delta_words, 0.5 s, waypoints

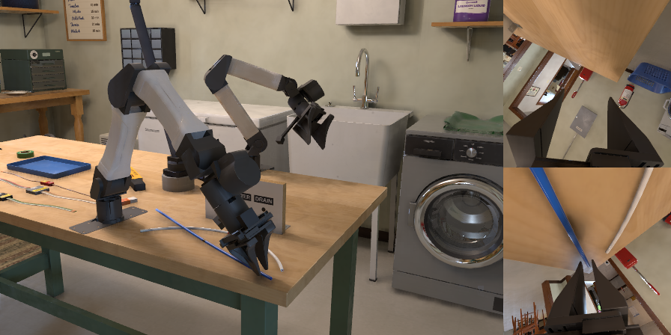R 18 423 825, 56 80 -23, 74 -35 58, 17. L 211 319 1501, 43 49 -76, 70 34 63, 75. Camera 1239, 0 26 97, 100 0 0

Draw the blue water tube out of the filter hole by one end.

R left 10 up 31 away 9 tipaway 0 open 48
